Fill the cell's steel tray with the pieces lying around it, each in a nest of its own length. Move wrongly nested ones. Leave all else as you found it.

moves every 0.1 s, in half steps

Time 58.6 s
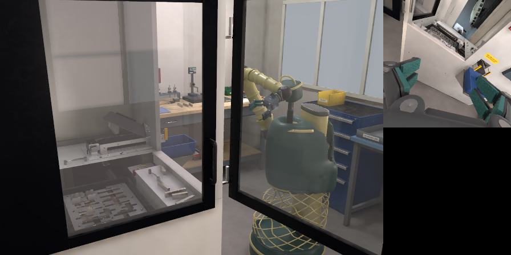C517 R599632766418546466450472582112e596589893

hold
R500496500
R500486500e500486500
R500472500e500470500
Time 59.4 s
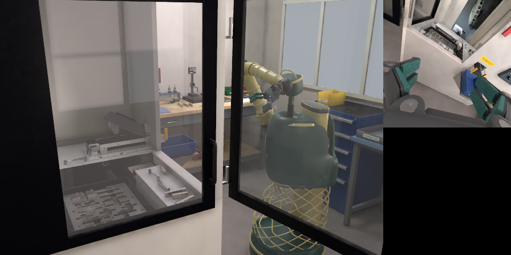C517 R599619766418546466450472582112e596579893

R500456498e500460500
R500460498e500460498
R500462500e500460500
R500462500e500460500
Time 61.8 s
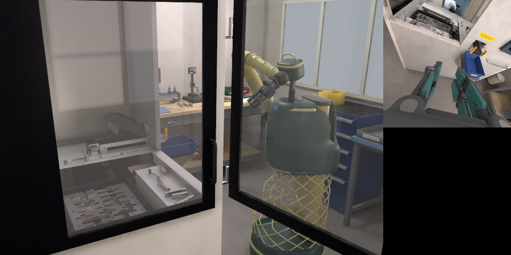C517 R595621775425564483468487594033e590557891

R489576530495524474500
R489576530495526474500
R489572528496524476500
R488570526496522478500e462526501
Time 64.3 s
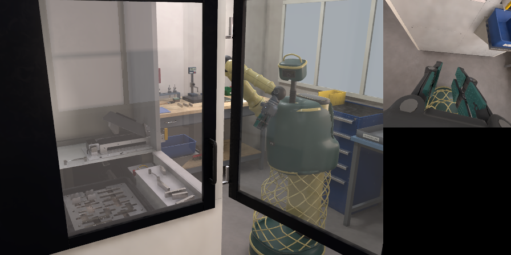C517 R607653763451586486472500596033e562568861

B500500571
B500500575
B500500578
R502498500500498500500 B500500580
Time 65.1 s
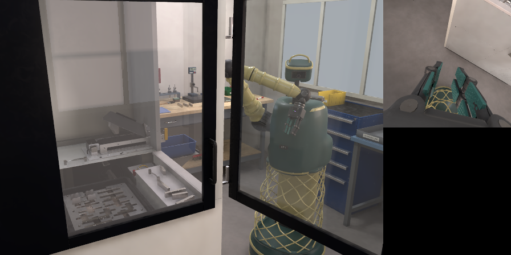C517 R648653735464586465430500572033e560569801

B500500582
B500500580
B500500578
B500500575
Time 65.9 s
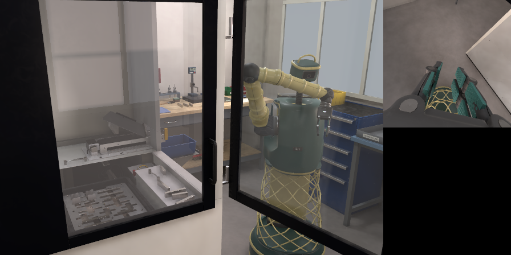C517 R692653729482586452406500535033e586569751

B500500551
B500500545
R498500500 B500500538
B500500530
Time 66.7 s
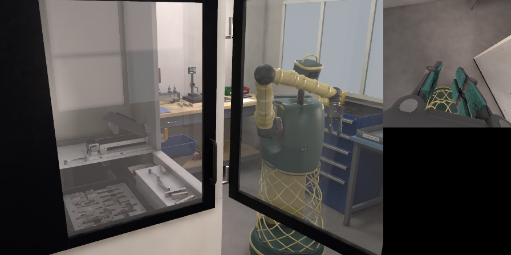C517 R709653732490586450402500519033e603569734

B509500500
B519500499
B529500499
B538500500
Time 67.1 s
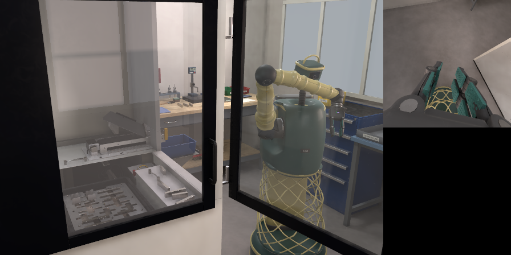C517 R709653722490586450402500519033e603569726

R500500498 B546500500
B554500499
B560500499
B564500500
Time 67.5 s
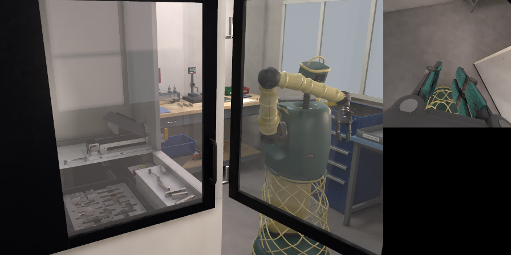C517 R708653698490586450402500519033e602569703

B567500500
B568500500
B569500500
B567500500
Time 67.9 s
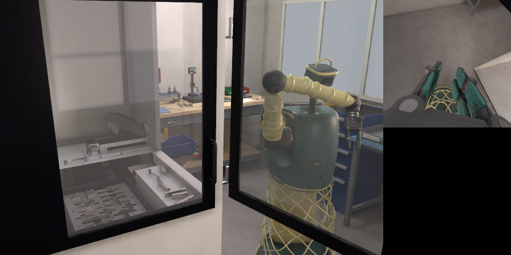C517 R708653669490586450402500519033e602569674

B563500500
B558500500
B551500500
B543500500
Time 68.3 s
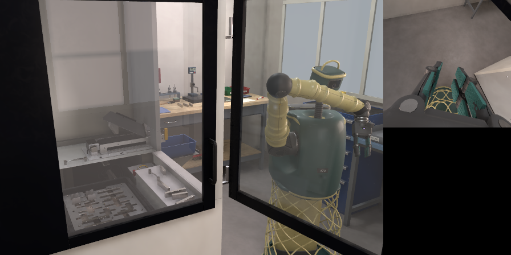C517 R708654644490586450402500519033e602569649

B535500500
B525500500
B515500500
B506500499
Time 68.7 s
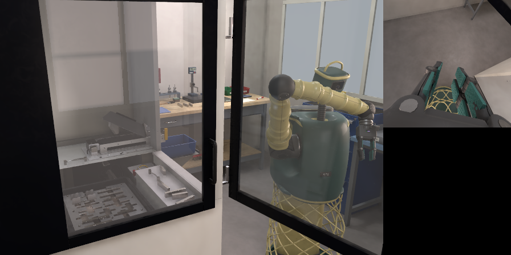C517 R708654635490586450402500519033e602569637

B502500495
B503500489
B505500481
B507500474
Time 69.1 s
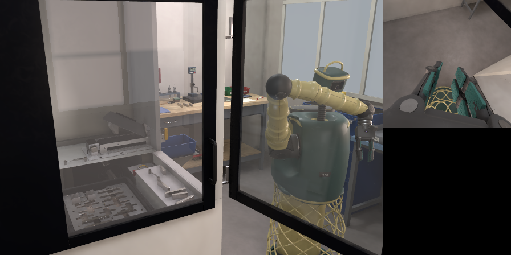C517 R704654632488586451403500524033e599569638

R498500500 B509500467
B512500460
B514499454
B515499448
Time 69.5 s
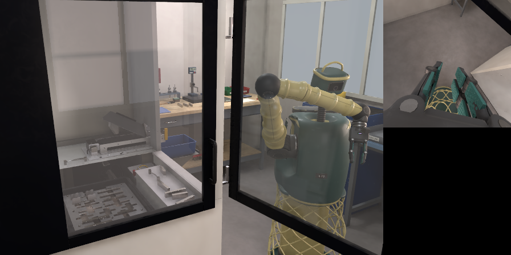C517 R690654625482586453407500536033e588569644

B517499443
B519499438
B521499432
R498500500 B522498428
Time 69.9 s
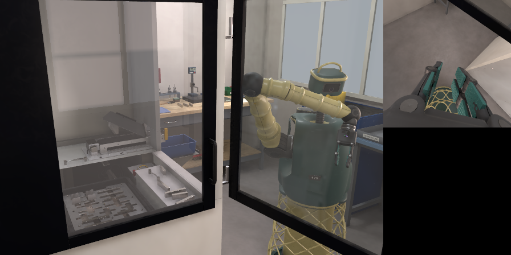C517 R671654618474586456414500551033e572569655

B523498425
B524498424
B524498421
B525498419
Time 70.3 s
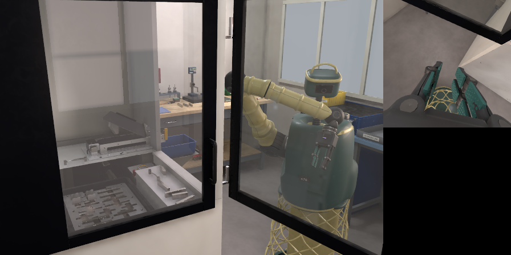C517 R643654614465586464428500570033e555569673

B526498418
B526498416
B525498416
B525498417
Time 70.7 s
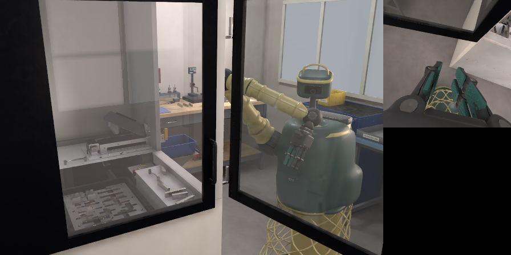C517 R609654618456586475451500587033e542569696

B525498419
B525498421
B524498423
B522498426
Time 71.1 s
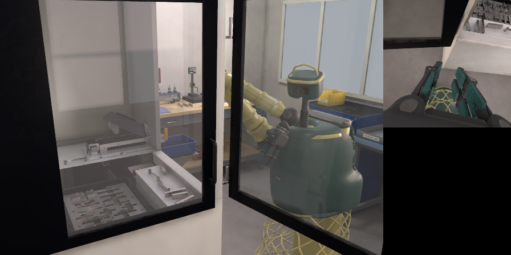C517 R582654628451586486473500596033e536569721

B521498430
B520498435
B519498440
B517498445
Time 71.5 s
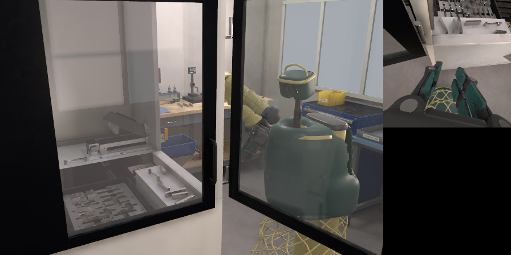C517 R562654641450586496492500600033e535569742

B515499451
B513499457
B511499462
B509499468
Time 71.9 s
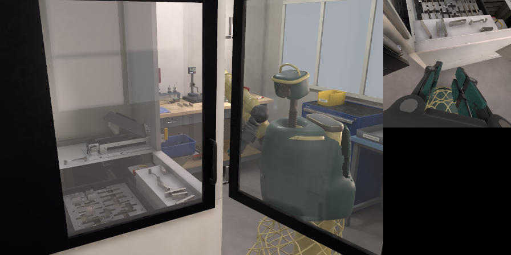C517 R551654652449586502505500600033e537569756

R502498498 B508499475
B505499483
B503499490
R502500498
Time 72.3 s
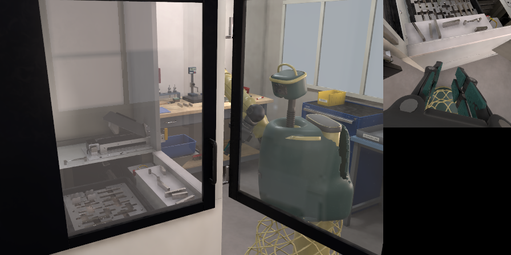C517 R548653655450586505509500600033e538569761

hold
hold
hold
R477506496500496500500 B500500500
R452514492500494500500
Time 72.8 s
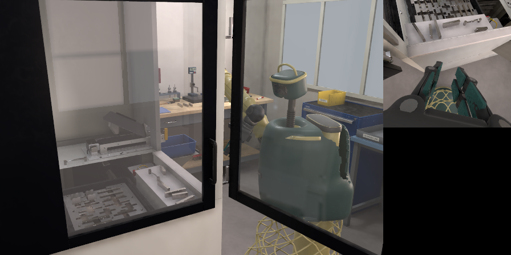C517 R546654655449586504508500600033e537570761

R425524489500490500500
R412528485500488502500e454544516
R406528484498486502500
R402530485498486502500
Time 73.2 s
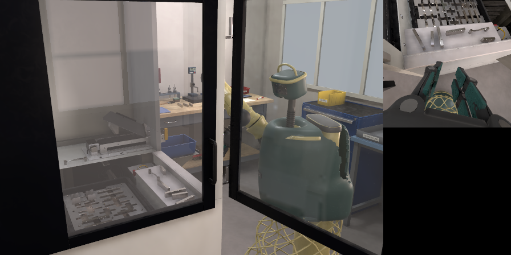C517 R528659652449586500500500600033e528579764

R402530485500486502500
R402528485500486502500e460548515
R402530483498486502500e460552515
R402530485499486504500e466548514
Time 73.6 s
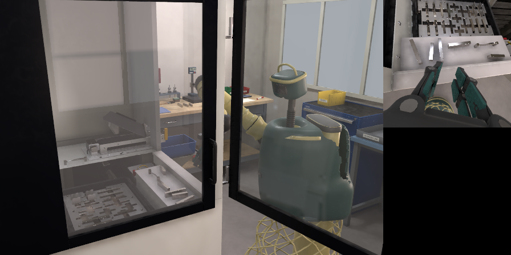C517 R509665649449586496491500600033e520589768

R402530485499484504500
R403528483498486502500
R402530483498486502500
R402530483498486502500
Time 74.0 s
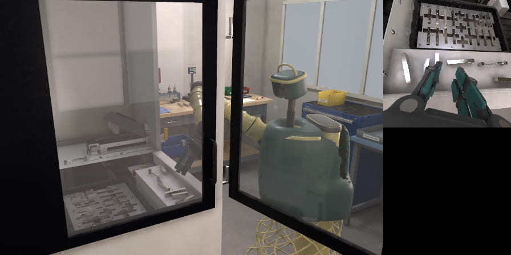C517 R485673645449585489479500598033e513599769

R404532484498486502500
R406532484498486502500e469550499
R408536486499488504500e471550497
R412542485499488504500
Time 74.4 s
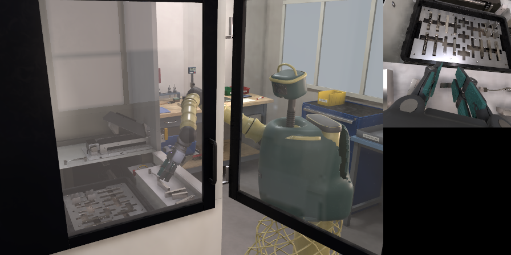C517 R464680642450585484470500595033e507609769

R416546484498488502500
R420548486500490502500
R421550488500492502500
R423552487498492502500
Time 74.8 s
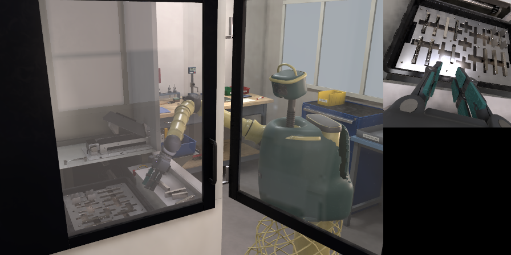C517 R448690640451585481464500593033e502619765

R425552487498492502500
R427550487498492502500
R433544487498492502500
R441540490498492502500
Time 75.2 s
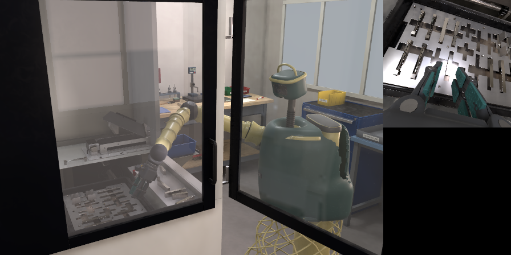C517 R430702637452585478458500591033e498628761

R452532490498494502500
R462526492500496502500
R474516492500496502500e492524491
R481512495
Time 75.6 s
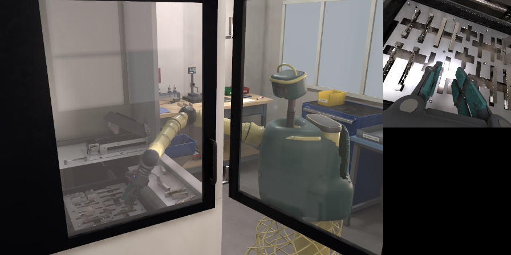C517 R422708636452584476455500589033e495635758

hold
hold
hold
hold
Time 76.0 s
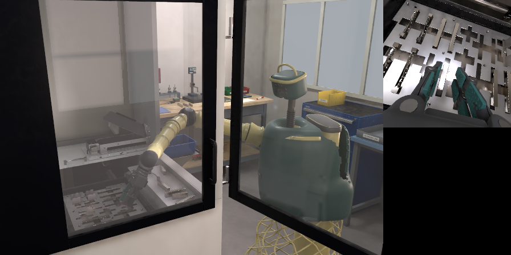C517 R421709635452584475454500589033e495636758

R493512495
R488522490
R483532485
R481534483500498500500
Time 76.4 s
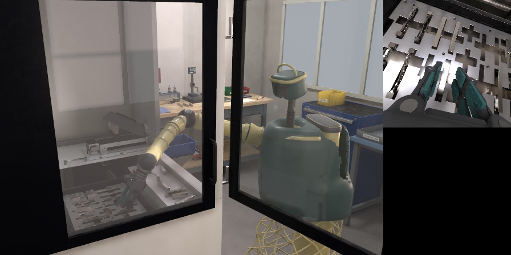C517 R418713634452584475454500589033e494639755

R488532488
R493528495500500500500
R498520498
R500514498
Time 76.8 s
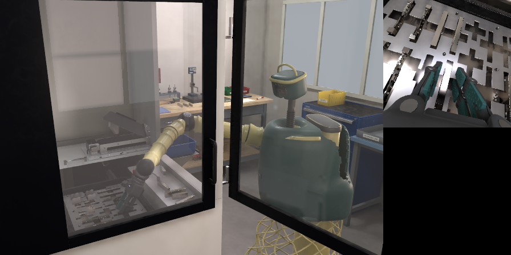C517 R416719632452584475454500589033e493642752

hold
hold
R502500500500500500467
hold
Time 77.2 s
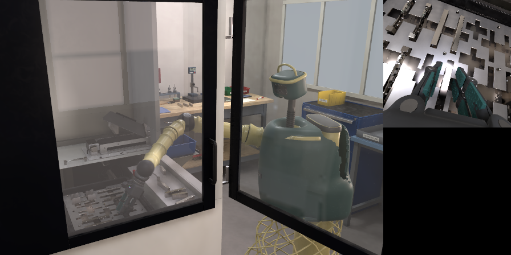C517 R416720632452584475454500589033e493643752

R500500500
hold
R500496500
R500486500
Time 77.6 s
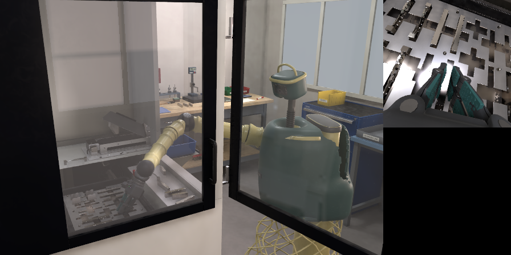C517 R416720632452584475454500589014e493643752

R500474500
R500462500
R494456499
R475462494
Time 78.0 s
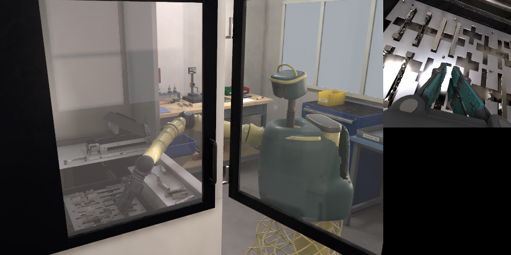C517 R416714632452584475454500589014e494639752

R452474490
R428488484
R411496481
R401500481
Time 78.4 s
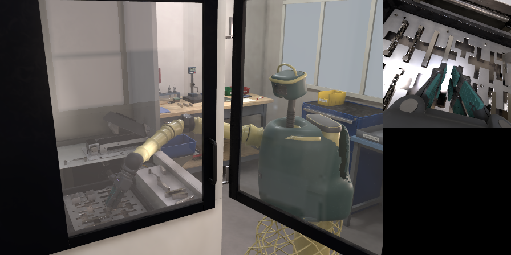C517 R401710629453585475453500589014e492643743

R399500481
R403504481
R412508483
R426510485
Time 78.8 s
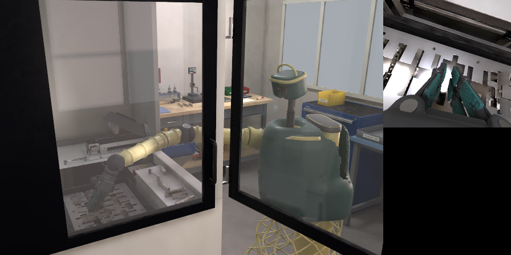C517 R380711625454585475453501588014e492654724

R439510488
R456510492
R468510493
R481510495
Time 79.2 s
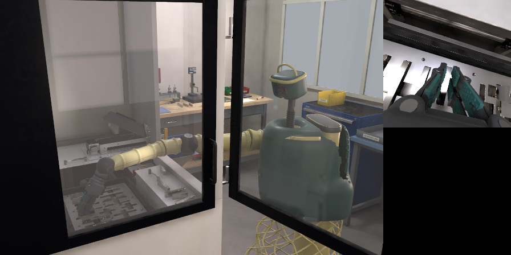C517 R370714623453585475453501588014e496662706

R492508499
R498504500
R498500502
hold
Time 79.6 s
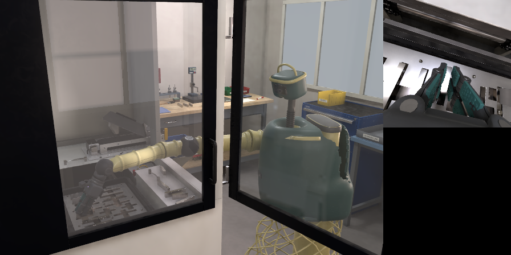C517 R368715623452584475454500589014e496664704

hold
hold
hold
hold
R502496500
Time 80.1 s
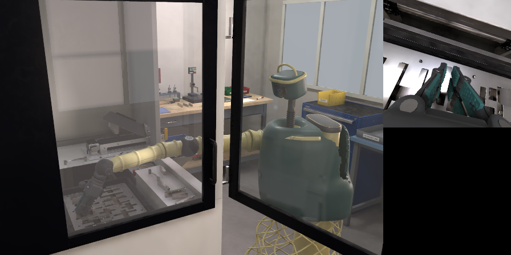C517 R368715623452584475454500589014e496664704

hold
R500498500
hold
hold
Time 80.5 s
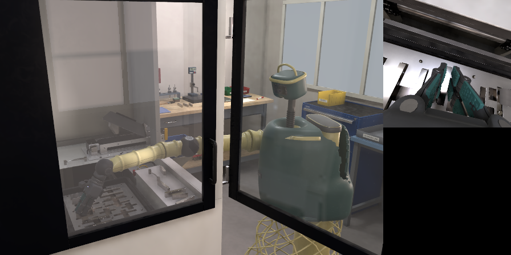C517 R368715623452584475454500589014e497664703

hold
R500502502
R500506502
R500510502
R500510500
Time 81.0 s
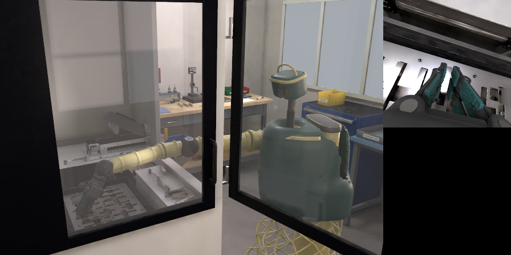C517 R368717623452584475454500589014e496664704

R502510500
R502510500
R500510500
R500510500
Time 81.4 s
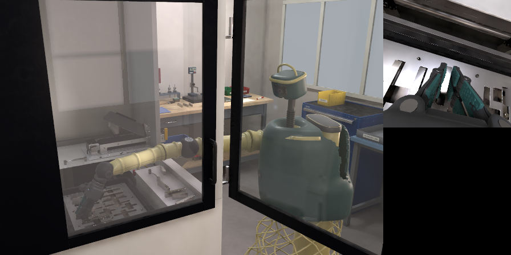C517 R368719623452584475454500589014e496666704

R500510500500500500513
R500506500
hold
hold
hold
